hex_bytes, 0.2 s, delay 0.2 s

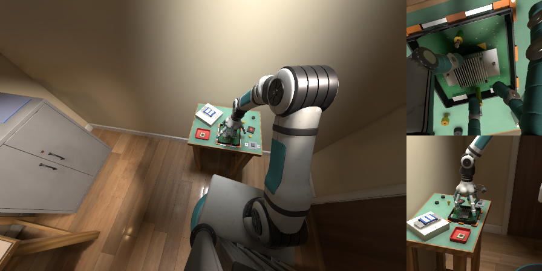R 181 770 490, -6 100 2, -21 -3 98, 60, tips 0 -37 147, 96 -31 142, 21 29 146, -24 33 147, -95 -31 142. Camera 834, 0 86 51, 100 0 0

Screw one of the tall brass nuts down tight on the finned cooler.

8078007C4800800800A2C8008008008157F97EE8008008008008008007C87F17D0
